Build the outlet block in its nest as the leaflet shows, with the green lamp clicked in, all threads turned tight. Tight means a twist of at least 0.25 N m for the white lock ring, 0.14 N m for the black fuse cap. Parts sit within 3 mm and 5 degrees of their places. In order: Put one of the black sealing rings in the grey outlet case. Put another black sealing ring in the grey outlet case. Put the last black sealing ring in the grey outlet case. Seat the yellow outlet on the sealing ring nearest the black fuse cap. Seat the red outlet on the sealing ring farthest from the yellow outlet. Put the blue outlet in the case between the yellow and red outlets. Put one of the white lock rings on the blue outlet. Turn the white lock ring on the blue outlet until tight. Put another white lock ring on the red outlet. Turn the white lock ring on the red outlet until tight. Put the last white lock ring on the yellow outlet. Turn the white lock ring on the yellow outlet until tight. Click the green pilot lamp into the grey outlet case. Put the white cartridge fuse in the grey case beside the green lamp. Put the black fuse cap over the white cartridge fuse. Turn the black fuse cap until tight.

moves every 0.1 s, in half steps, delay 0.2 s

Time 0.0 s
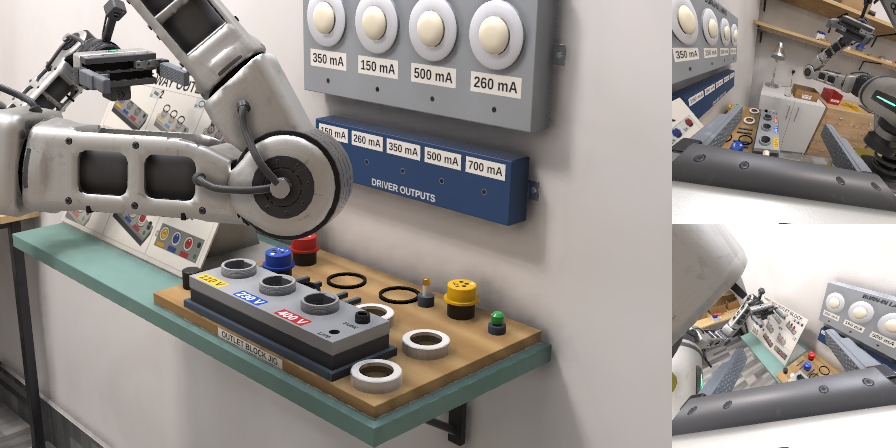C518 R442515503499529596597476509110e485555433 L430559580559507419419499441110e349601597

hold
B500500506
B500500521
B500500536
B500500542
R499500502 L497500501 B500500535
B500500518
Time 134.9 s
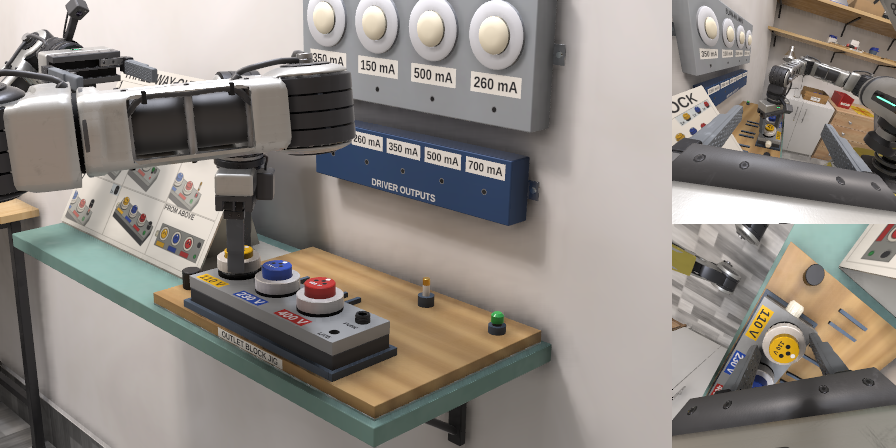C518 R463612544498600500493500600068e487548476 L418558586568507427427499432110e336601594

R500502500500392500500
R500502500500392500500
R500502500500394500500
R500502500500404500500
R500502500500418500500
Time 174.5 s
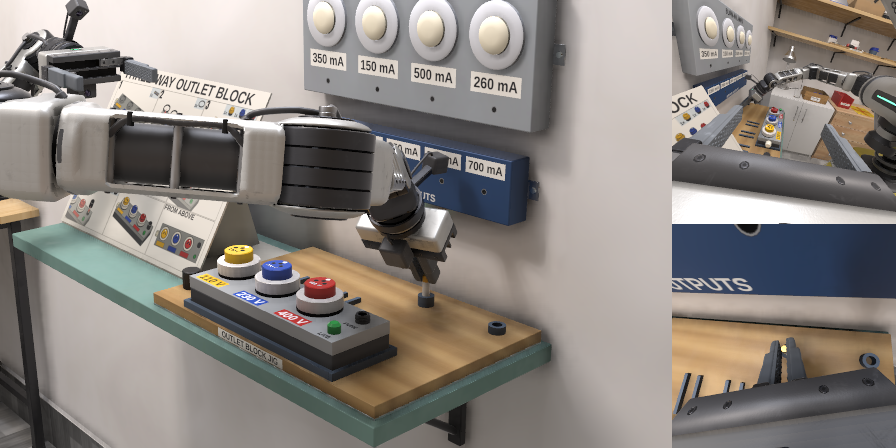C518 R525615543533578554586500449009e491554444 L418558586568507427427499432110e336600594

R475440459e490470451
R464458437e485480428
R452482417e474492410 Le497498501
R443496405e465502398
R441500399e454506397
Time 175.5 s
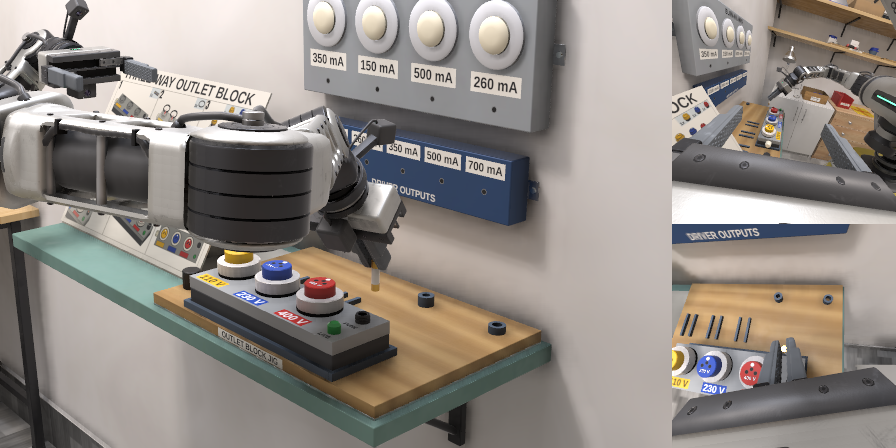C518 R505601509533577554586500448009e477550408 L418558586568507427427499432110e336600594

hold
hold
hold
R500502500
R502508501
R502512501
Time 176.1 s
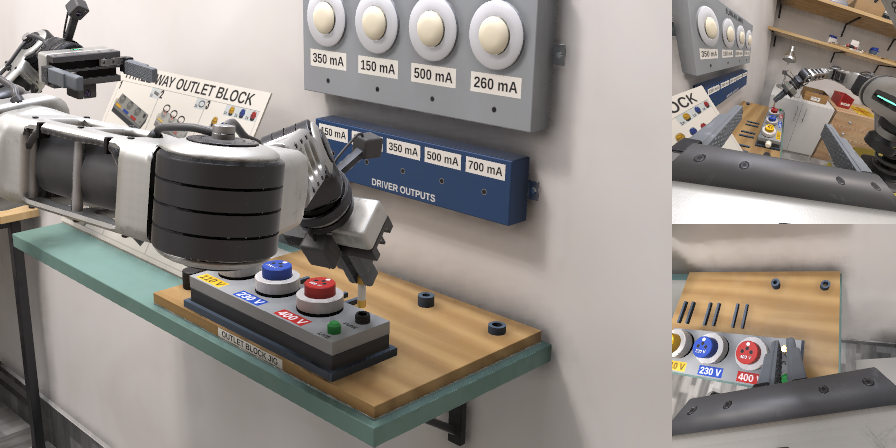C518 R502603504533578554586500449009e473551404 L418558586568507427427499432110e336600594

R500510500
R500510500500502500500
R500510500
R500510500
R500512500
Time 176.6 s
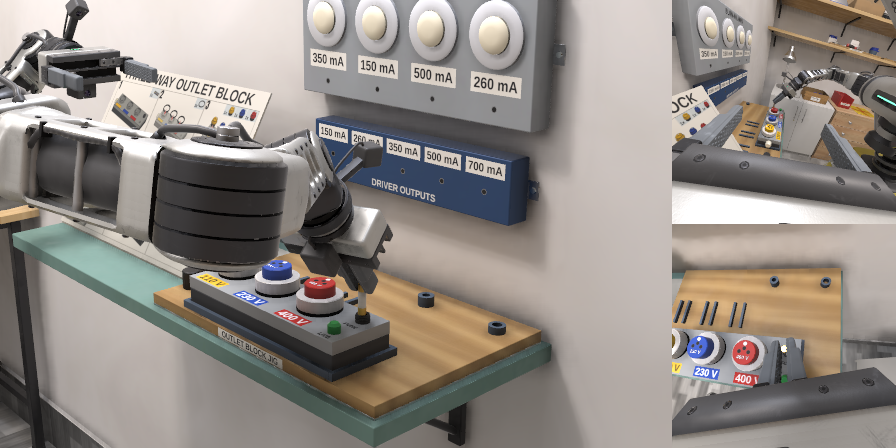C518 R502605504533578554585500448009e474551404 L418558586568507427427499432110e336600594

R500510500
R500510500
R500510500
R500510500
R500510500
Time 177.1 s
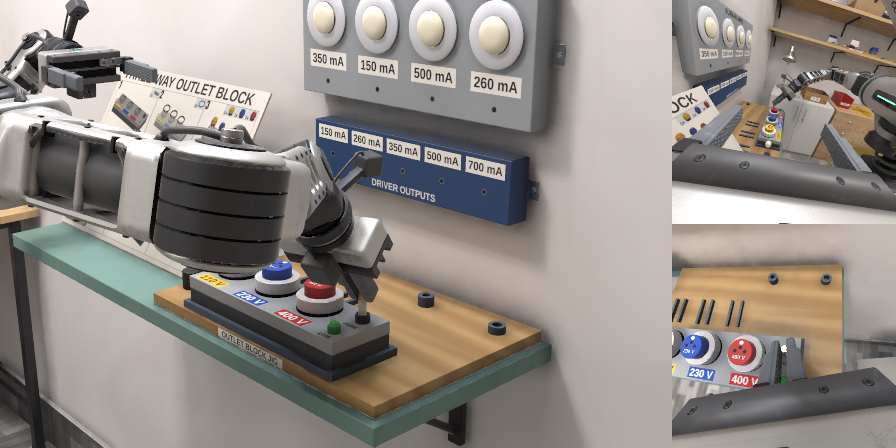C518 R502608504533578554585500448009e474552404 L418558586568507427427499432110e336600594

R500510500
R500510500
R500510500
R500508500
R500504500
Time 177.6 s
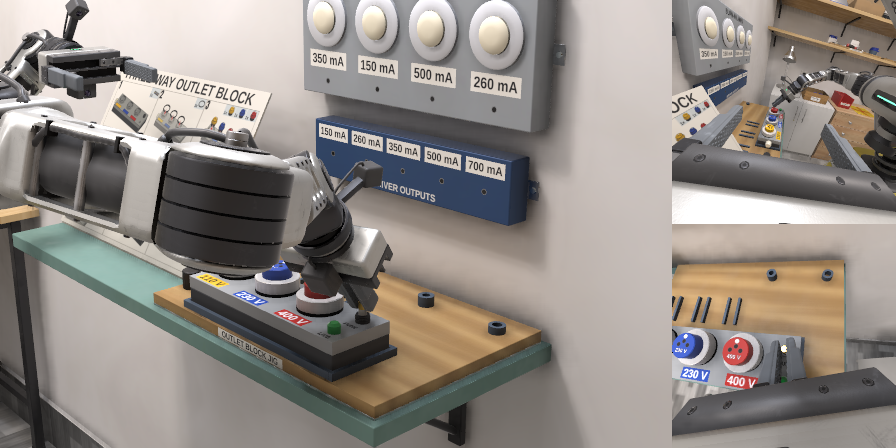C518 R502611504533578554585500448009e474552405 L418558586568507427427499432110e336600594

hold
hold
R500502500499500502529
hold
hold
hold
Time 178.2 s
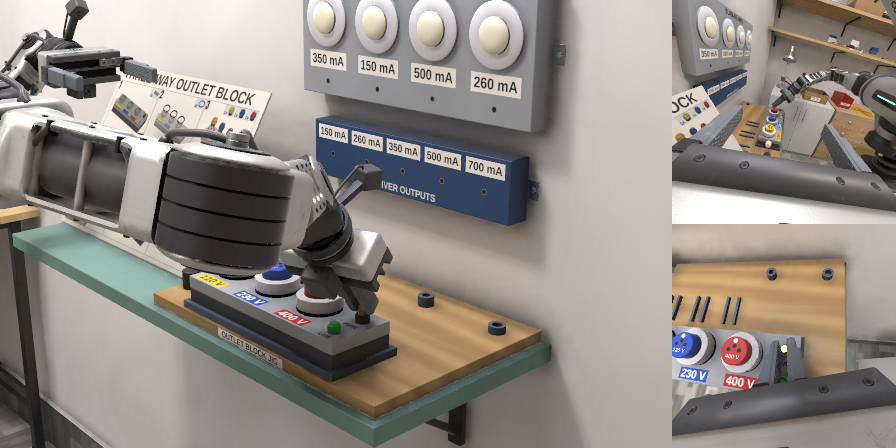C518 R502612504533578554585500448036e474552405 L418558586568507427427499432110e336600594

R500496500
R499482502
R494468506500498500500
R481462517500492500500
R465466535497484501500
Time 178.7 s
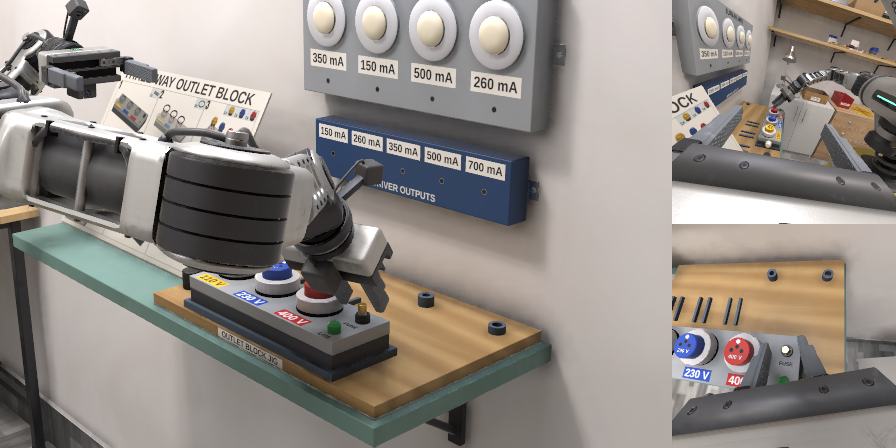C518 R502609504533578554585500448038e474552405 L418558586568507427427499432110e336600594

R442478560494474503500
R423494578493468505500e547486572 Le500502500
R412500589492464502500e553486591
R409502591492460502500e548486604
R406504592492460502500e541486616
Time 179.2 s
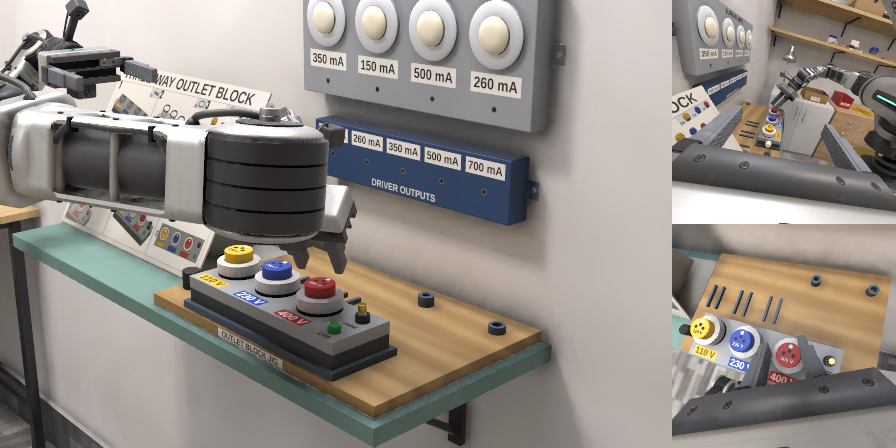C518 R488603519519581556594500467038e481550414 L418558586568507427427499432110e336600594

R407500590490460501500
R407500590490460501500
R408502589491460500500
R409506587491462500500e497494631
R415510584491464500500e485496622 Le501500498
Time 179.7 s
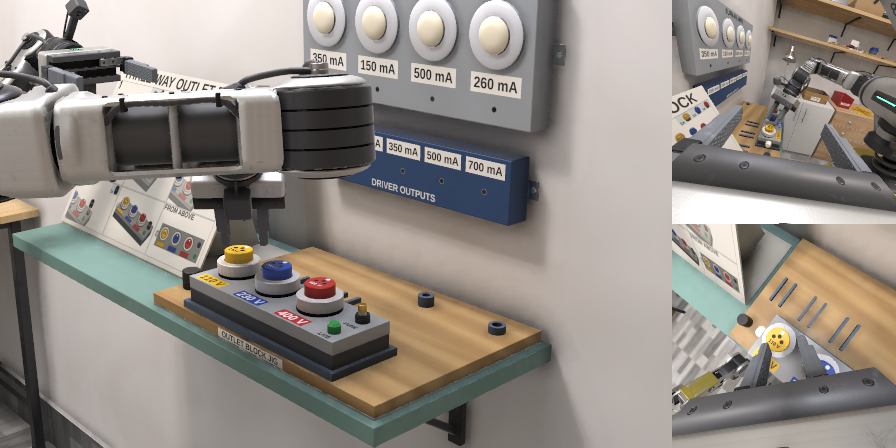C518 R462604543498586551600500504038e491546446 L418558586568507427427499432110e336600594

R432526565494470499500e483506593
R454540543496480498500
R479534522500490500500
R493526508
R500514500
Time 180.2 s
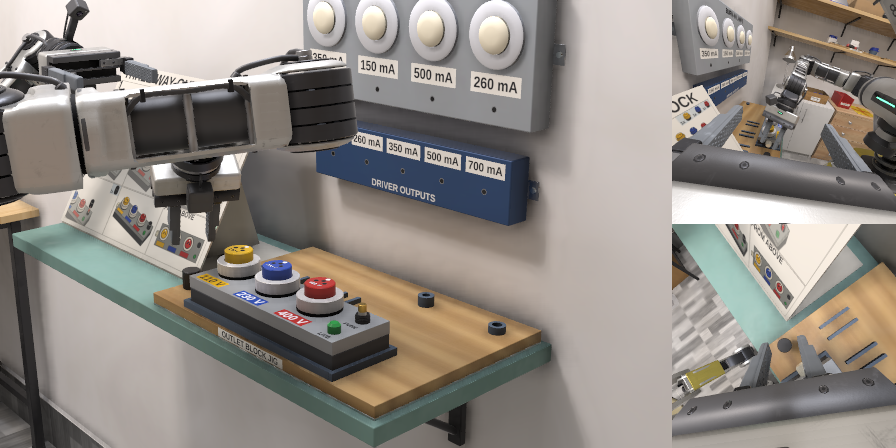C518 R444610561486589543595500531038e488547475 L418558587568507427427499432110e336601594

R500504500
hold
hold
R499512497
R499524497
R499538497498498499500
